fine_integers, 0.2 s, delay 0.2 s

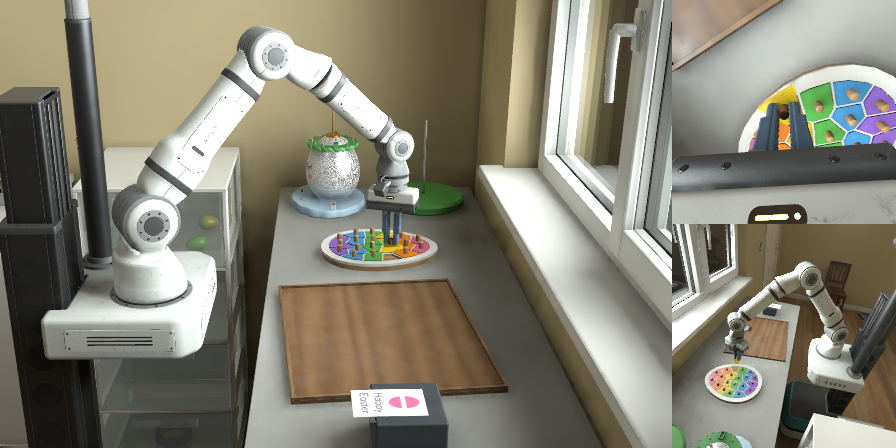R 567 241 77, 0 -1 -100, -95 30 0, 11. Camera 407 -1610 809, 2 94 -35, 100 -2 0
56711,24146,7730,18514,-25304,97,1067

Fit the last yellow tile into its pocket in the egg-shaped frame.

56978,27135,6491,19439,-24605,35,0
